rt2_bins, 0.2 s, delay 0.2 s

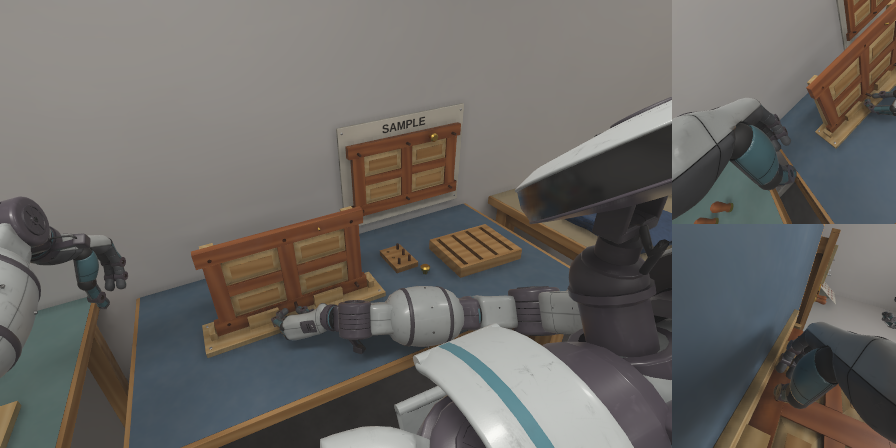R 769 240 850, 94 -1 -34, -1 100 -6, 19, tips 21 38 153, 34 78 154, 9 78 154. L 700 618 1135, 0 0 -100, -96 29 0, 37, tips 22 -29 153, 33 -86 155, 9 -86 155. Base. Camera -65 370 1610, 82 -28 -50, -37 -93 -9

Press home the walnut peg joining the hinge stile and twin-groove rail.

0 135 128 128 128 128 128 213 128 128 128 128 128 128 128 128 128 128 128 128 128 128 128 176 128 128 128 128 128 128 128 128 128 128 128 128
